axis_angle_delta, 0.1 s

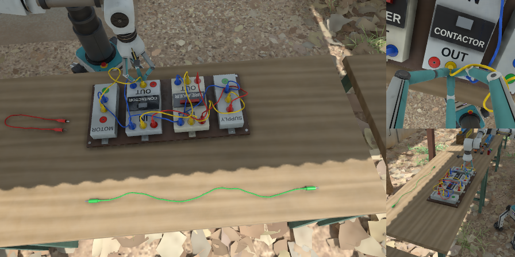R 695 -179 92, 1 0 -100, -85 -52 -1, 0, tips 0 -8 198, 5 4 198, -3 2 197. Base. Camera 1236 -495 876, -30 32 -90, 76 65 -2

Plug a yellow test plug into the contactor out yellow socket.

position: -0.4 -0.2 -2.1; rotation: 0.04 1.00 0.04 0.5; gripper: 1.1; thumb: 0.0 1.4 -0.5; index: -1.8 -1.1 -0.8; middle: 1.7 -1.0 -0.8
